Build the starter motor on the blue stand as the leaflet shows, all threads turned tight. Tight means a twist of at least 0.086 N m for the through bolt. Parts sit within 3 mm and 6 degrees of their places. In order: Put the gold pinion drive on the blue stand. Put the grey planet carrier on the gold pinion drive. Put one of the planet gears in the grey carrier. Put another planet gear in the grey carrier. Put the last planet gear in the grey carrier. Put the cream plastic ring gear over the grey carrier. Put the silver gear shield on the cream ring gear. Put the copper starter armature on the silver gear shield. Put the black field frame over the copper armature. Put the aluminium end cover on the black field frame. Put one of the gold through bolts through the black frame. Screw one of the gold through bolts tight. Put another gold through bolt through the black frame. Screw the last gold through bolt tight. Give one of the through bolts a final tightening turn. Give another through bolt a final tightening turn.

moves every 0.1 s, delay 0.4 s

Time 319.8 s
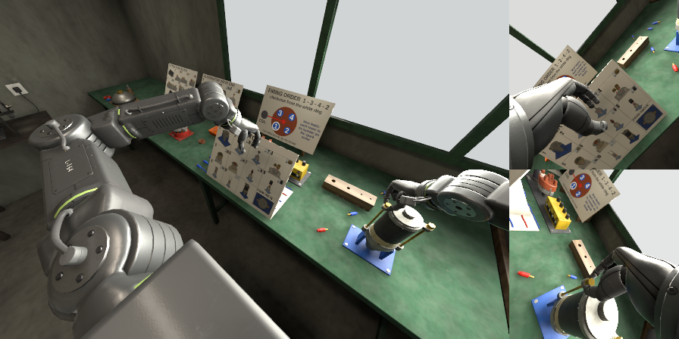C545 R597604319500600500516500599004t512527604i513552606m506537562r491534555l482533550e611532228 L496586363500600500424500436034t512484605i520438605m505437606r492466555l482467550e408552320

Rt502520491i504477490m500500497
Rt503521491i505476489r500500498
R500499498500501500500t502521491i504477489m500500497r500500498l501500498
R500499498500507500500r500500498
R500499498500515500500m500500497r500500498l500500498
R501499498500521500500r500500498l500500498
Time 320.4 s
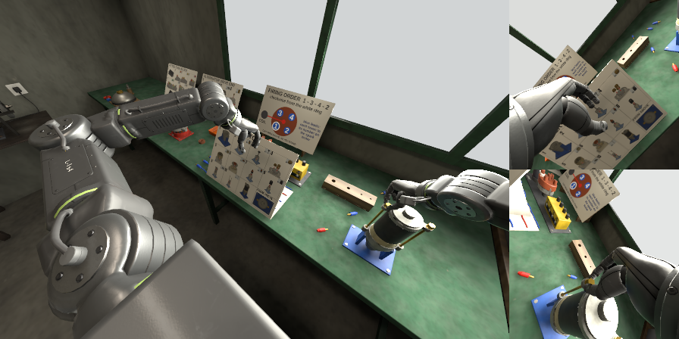C545 R597605319500600500516500599001t513529604i514549605m506537561r491534554l482533549e611532228 L496586363500600500424500436034t512484605i520438605m505437606r492466555l482467550e408552320

R501499498500524500500
R501499498500525500500t504521491m500500498r500500498l500501498
R501499497501525500500
R502499497501525500500m500500498r500501498l500501498
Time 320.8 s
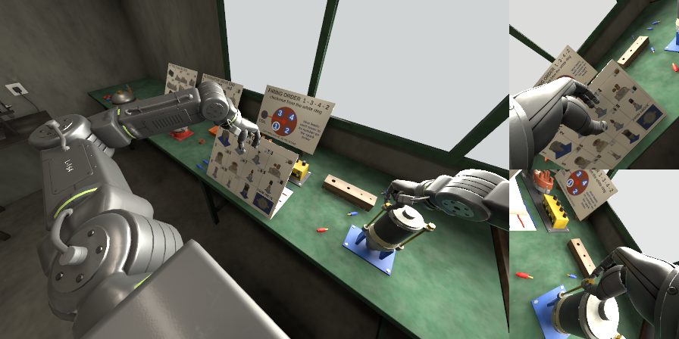C545 R597605319500600500522500598001t512530604i513549605m506537557r492534552l483533547e611532228 L496586363500600500424500436034t512484605i520438605m505437606r492466555l482467550e408552320

R502499497500525500500
R502499496500525499500t506521491i504478490m500501498l500501499
R501499496500524499500
R501499496500518499500r500501499
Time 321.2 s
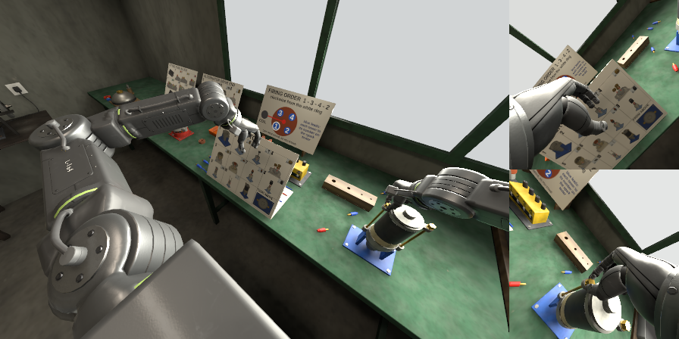C545 R598605319500600500547500588001t510530604i513549605m506537555r492534549l482534544e610531231 L496586363500600500424500436034t512484605i520438605m505437606r492466555l482467550e409552320

hold
hold
hold
Rt507521491
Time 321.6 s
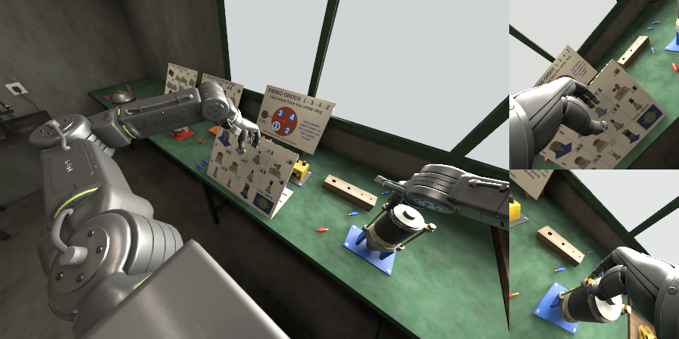C545 R598605318500600500569500572001t511530604i514549605m506538553r492535548l482535543e608531235 L496586363500600500424500436034t512484605i520438605m505437606r492466555l482467550e409552320

hold
Rt503511496i501488496
Rt499500500i500499500
Rt499499500i500501500
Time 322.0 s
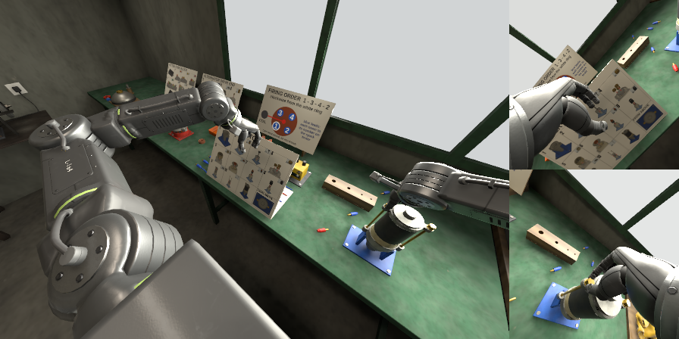C545 R598605318500600501576499565001t511530604i514549605m506538553r492536547l482535543e606531236 L496586362500600500424500436034t512484605i520438605m505437606r492466555l482467550e408552320

Rt499498500i500501500
Ri500501499
Rt500497500i500501500
Rt500497500i500503499
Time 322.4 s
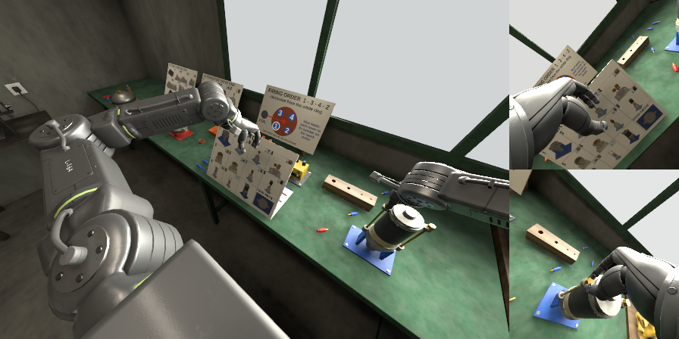C545 R598604318500600500576499565002t512529604i513550606m506538553r492536547l482535543e606531236 L496586363500600500424500436034t512484605i520438605m505437606r492466555l482467550e408552320

hold
hold
Rt501499500m500499504r500500501l500500501
R500500499500496500500m500500505r500498505l500498505e500498499
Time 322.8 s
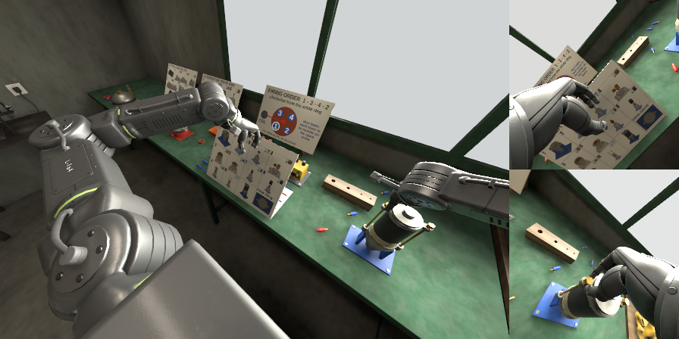C545 R598605318500600500576500565006t511527604i513553606m506538553r492536547l482535543e606531237 L496586363500600500424500436034t512484605i520438605m505437606r492466555l482467550e408552320

R499500500500488500500m500500505r500500504l500499503e502498495
R499499500500482500500m499500505r500499503
R499499500500480500500i499500500m499500502r500500502l501499502
R500499499500484500500m500500502l501499503
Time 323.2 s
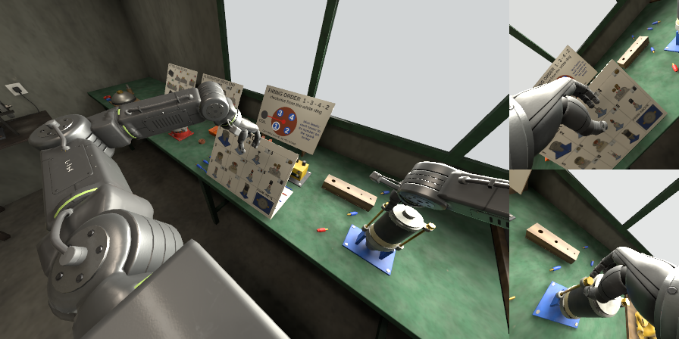C545 R598604318500600500576500565009t511524604i513555605m506538553r492536547l482535543e606531237 L496586363500600500424500436034t512484605i520438605m505437606r492466555l482467550e408552320

R500499499500490501500m500500502r500500502
Rr500500502
Rl500500501
Rm500500501
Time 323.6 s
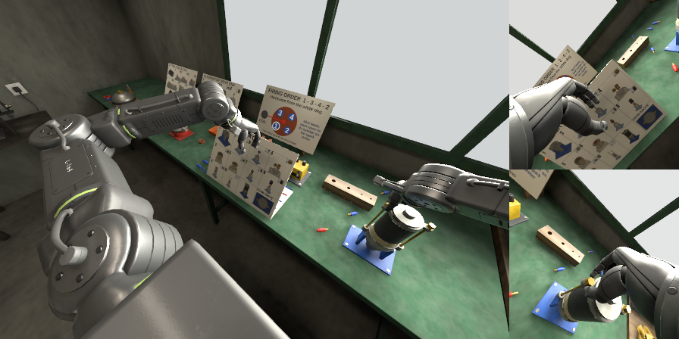C545 R597604319500600500565500576010t512524604i513555605m505537560r492534552l482533547e607531235 L496586363500600500424500436034t512484605i520438605m505437606r492466555l482467550e408552320

Rr500500501
hold
hold
Rt500504500i500496500
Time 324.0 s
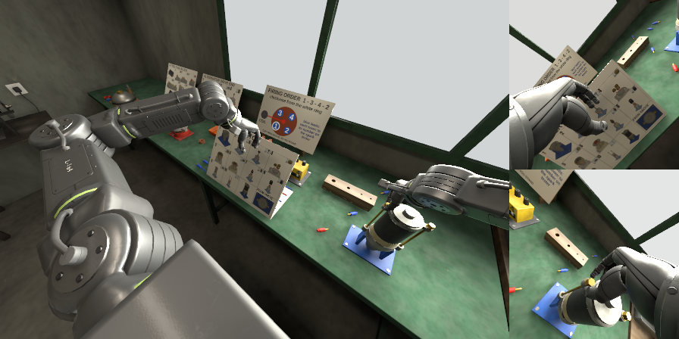C545 R597604319500600500558500582010t512524604i513556605m505537561r492534554l482533550e608531233 L496586363500600500424500436034t512484605i520438605m505437606r492466555l482467550e408552320

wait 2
Rt500503500i500496500
Rt500503500i500496500
Ri500499500
Rt501506498i501493497
Rt502515494i503484493m500500497r500500498l500500498
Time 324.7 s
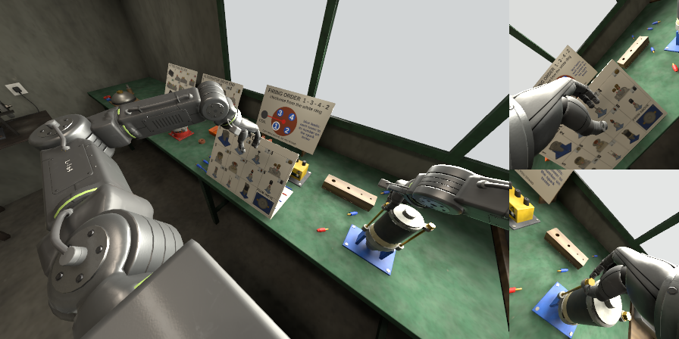C545 R597604319500600500558500582005t512527604i513552605m505537562r492534555l482532550e608531233 L496586363500600500424500436034t512484605i520438605m505437606r492466555l482467550e408552320

Rt503522491i504478490l501500498
Rr500500498
R500499498500504500500m500500497r500500498l501501498
R500499498500511500500r500500498
R500499498500518500500m500500497r500500498l500500498
R500499498501523499500
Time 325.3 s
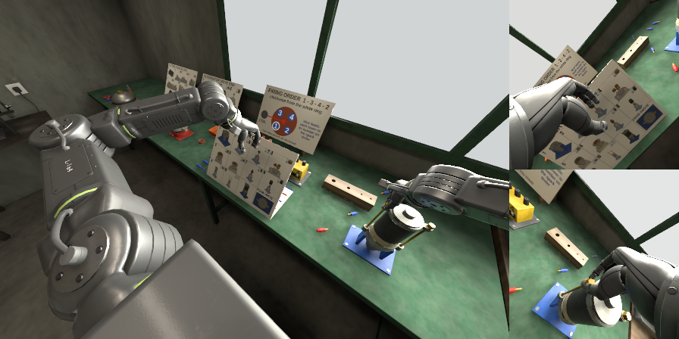C545 R597604319500600500558501582001t512530604i514550605m505537560r492534554l482533548e608531233 L496586363500600500424500436034t512484605i520438605m505437606r492466555l482467550e408552320

R500499498501525499500m500500498r500500498l500500498e489498517
R501499497500525499500
R501499497500525500500t505521491m500500498r500500498l500501498
R501499497500525500500
